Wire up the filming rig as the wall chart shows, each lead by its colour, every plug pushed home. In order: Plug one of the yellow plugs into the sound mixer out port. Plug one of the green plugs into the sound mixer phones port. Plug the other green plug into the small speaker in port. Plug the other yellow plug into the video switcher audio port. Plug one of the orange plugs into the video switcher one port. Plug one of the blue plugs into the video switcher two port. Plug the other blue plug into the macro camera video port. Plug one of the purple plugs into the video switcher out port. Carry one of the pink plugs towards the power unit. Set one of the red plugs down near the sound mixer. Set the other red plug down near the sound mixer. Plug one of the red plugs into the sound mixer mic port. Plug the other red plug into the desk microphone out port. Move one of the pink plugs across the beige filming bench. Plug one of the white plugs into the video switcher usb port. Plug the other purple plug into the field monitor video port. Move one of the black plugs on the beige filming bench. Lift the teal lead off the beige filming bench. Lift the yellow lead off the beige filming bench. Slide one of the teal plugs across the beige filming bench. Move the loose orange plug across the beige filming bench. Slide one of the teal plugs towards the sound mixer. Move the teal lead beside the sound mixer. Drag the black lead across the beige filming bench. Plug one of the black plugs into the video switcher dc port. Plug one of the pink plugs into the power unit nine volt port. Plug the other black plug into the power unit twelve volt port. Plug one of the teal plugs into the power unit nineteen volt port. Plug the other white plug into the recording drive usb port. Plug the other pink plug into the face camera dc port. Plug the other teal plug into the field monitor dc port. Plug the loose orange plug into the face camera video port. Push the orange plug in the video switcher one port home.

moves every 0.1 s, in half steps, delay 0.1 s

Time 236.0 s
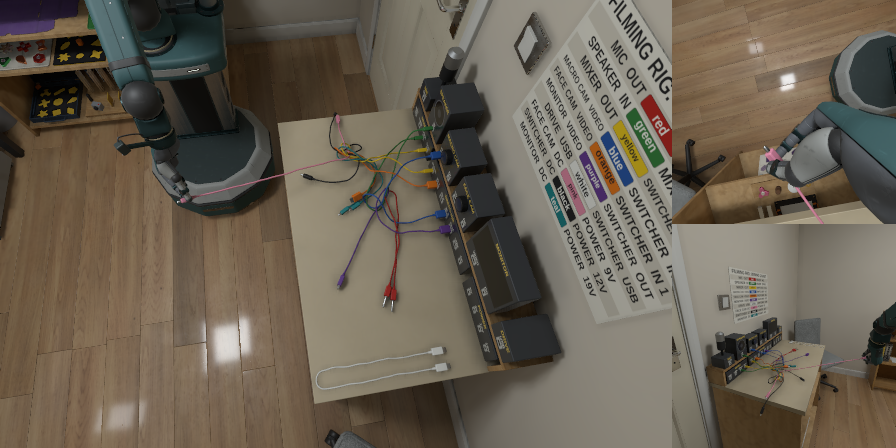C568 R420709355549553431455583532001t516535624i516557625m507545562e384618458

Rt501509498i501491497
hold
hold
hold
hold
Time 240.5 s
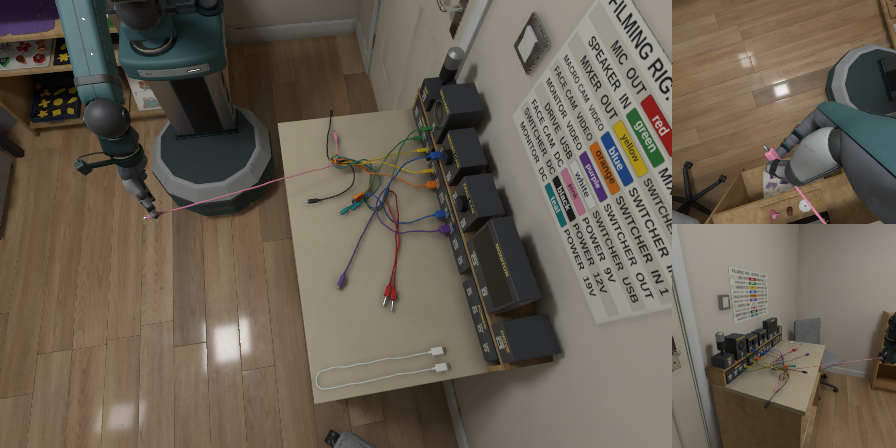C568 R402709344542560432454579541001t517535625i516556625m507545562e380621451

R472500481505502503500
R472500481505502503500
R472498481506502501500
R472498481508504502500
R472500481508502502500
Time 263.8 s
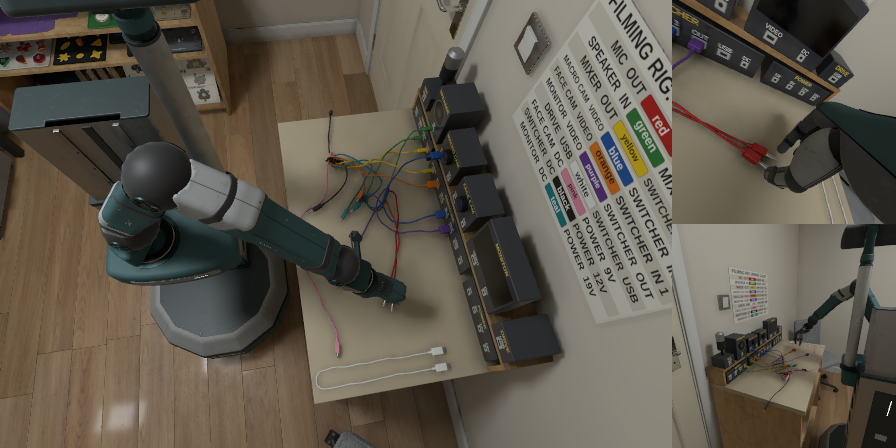C568 R539731301502600507594500467013t515527624i515566625m506544574e442623320

R498516492
R497538485500504500500
R498552483
R498552487
R495542493
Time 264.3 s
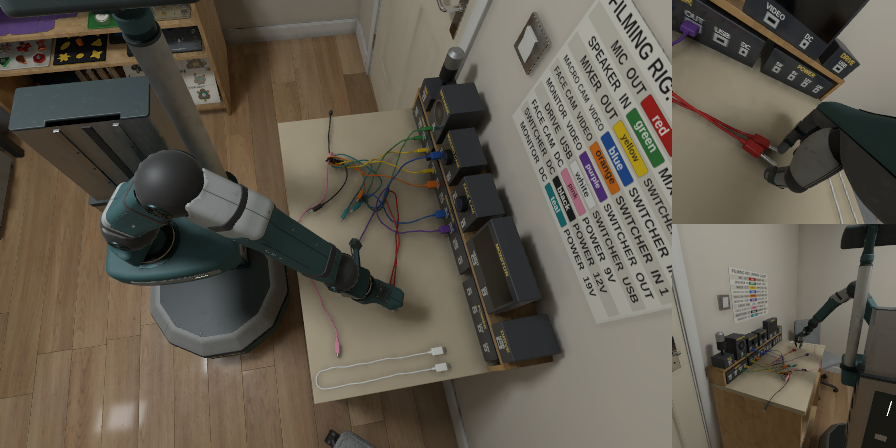C568 R538738299502600507594500466013t515527624i515566625m506544574e445626319

R491528499
R484514504
R474506508
R472500512
R476500514
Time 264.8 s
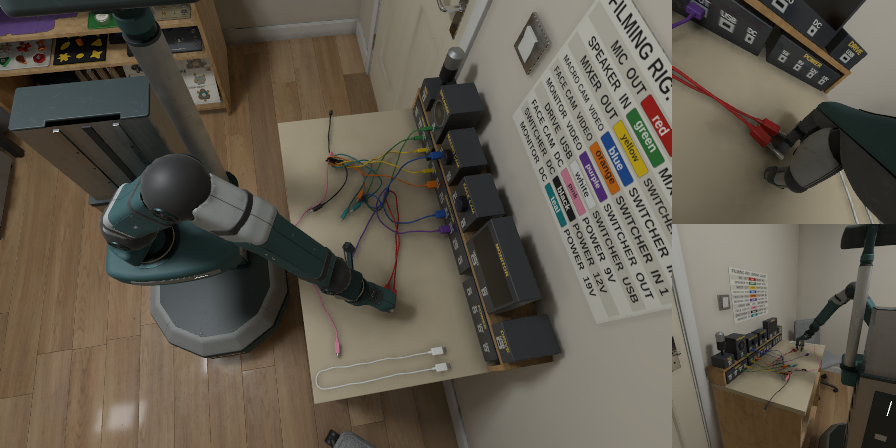C568 R534744299502600506594500465013t515527624i515566625m506544574e447627318

R493500519500496500500
R514500527500494500500
R526500534500492500500
R524500537500492500500
R507500536500492500500
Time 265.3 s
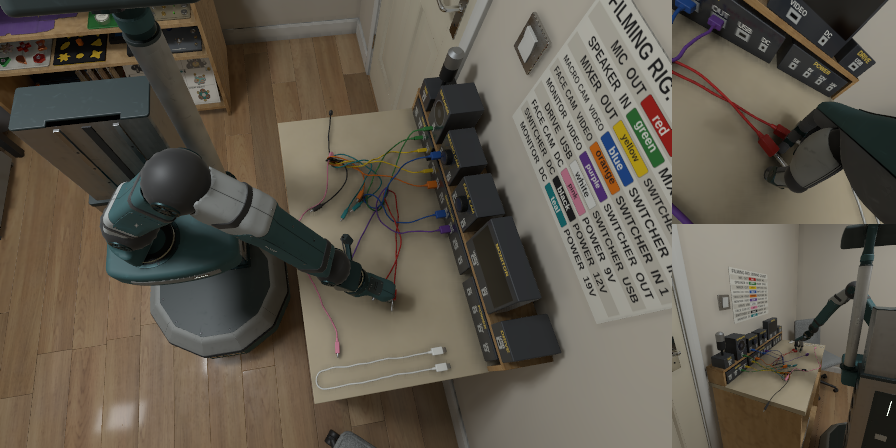C568 R536744306502600507595500470013t515527624i515566625m506544574e447627320

R487498530
R475498527500496500500
R471500525500496500500
R470500524500496500500
R471500522
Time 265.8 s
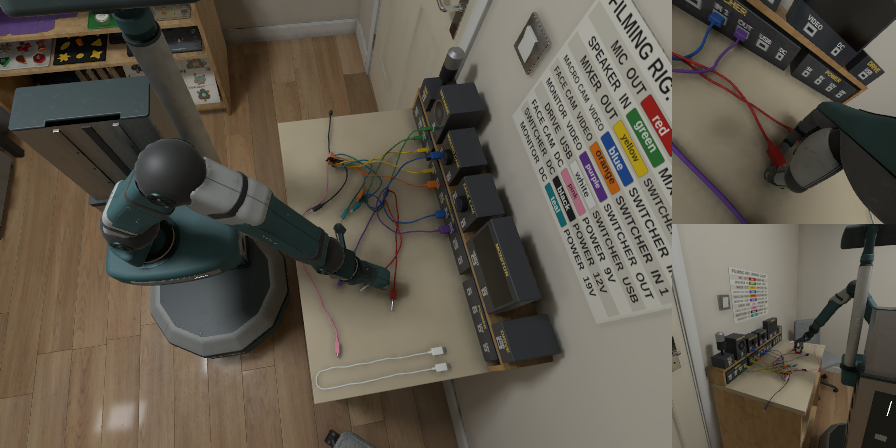C568 R532744313502600507597500474013t515527624i515566625m506544574e445625323

R479488516500498500500
R490472508
R499460502
R501456498
R498454499
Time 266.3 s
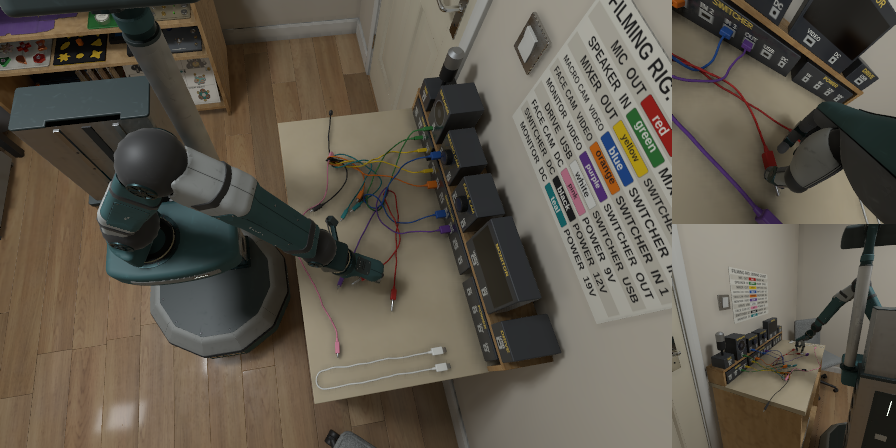C568 R528738316502600507597500476013t515527624i515566625m506544574e439621325

R494452499
R494464499
hold
hold
hold
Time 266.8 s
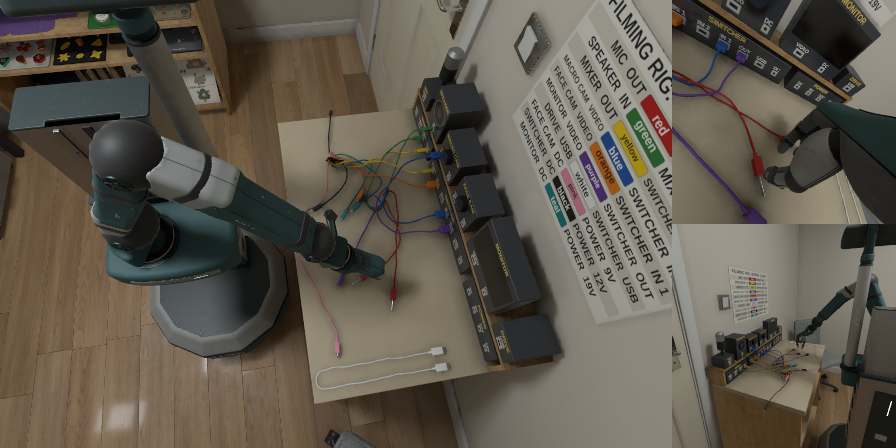C568 R527730315502600506597500475013t515527624i515566625m506544574e433618326

hold
R504498473503510499500t500502500i500498500
R510496439505520499500t500504499i500496499m500500498
R514494404509530496500t500501500i500499500m500500501
R515494384510536494500t500499500m500500501
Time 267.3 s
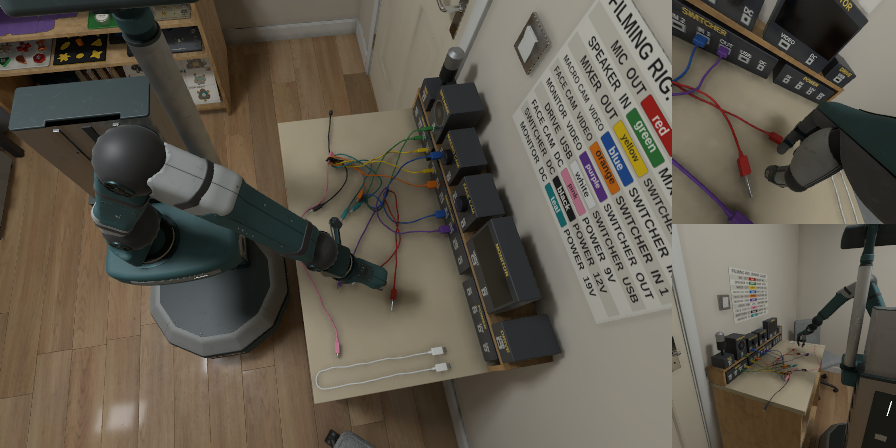C568 R529729307503600509594500466009t515530624i515564625m506544573e434619324

R516492370509540493500
R515492367509538493500
R516492366509538493500
R516492366509536493500
R513492366507536492500
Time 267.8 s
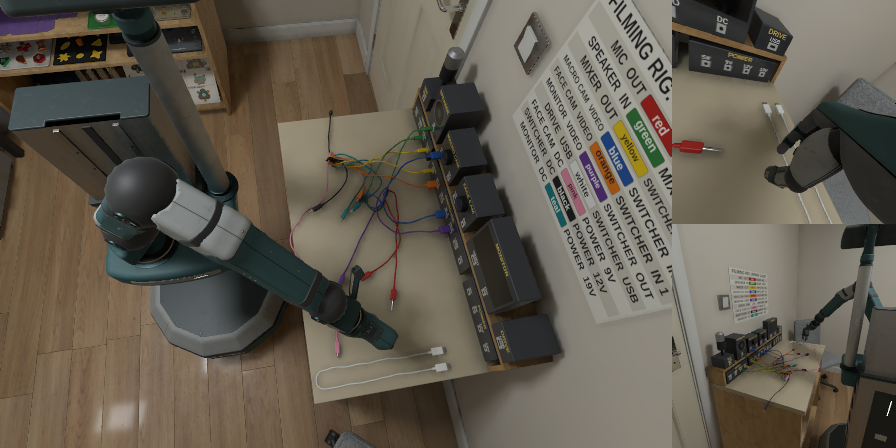C568 R534727276513598515577500437011t515528624i515565625m506544574e438623314

R512494373507532492500
R509494397505526491500
R507496425503518495500
R501496459502510497500
hold
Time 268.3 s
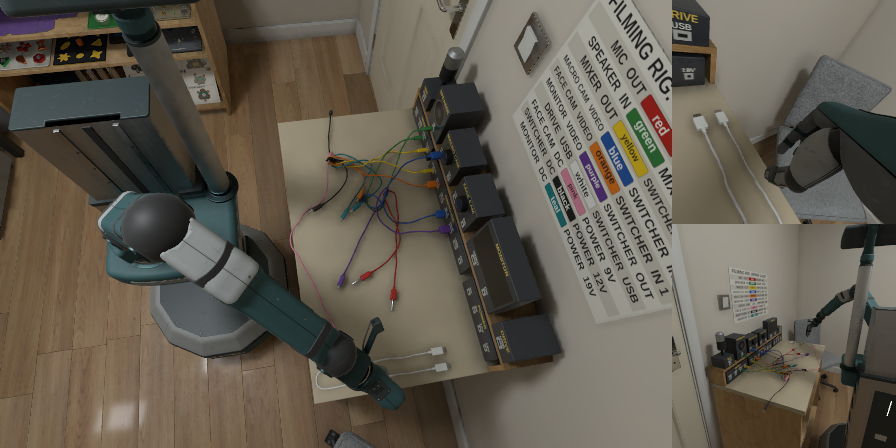C568 R538726251521596517561500421011t515528624i515565625m506544574e443629303

R498500496
hold
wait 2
B497500500
B490500500
B479500501
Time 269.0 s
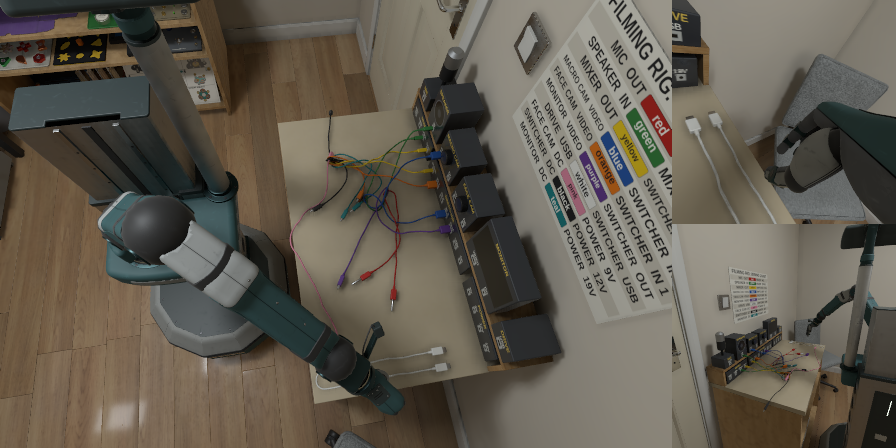C568 R538726250522596517560500420011t515528624i515565625m506544574e443629302

B467500502
B457500502
B448500502
B441500502
B435500503
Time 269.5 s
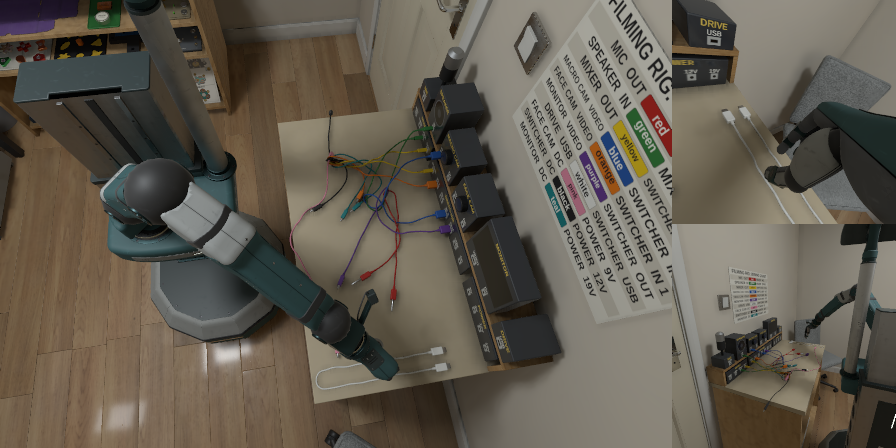C568 R535726268522596517561500420011t515528624i515565625m506544574e440629320

B431500503
B430500503
B431500503
B435500503
B440500503
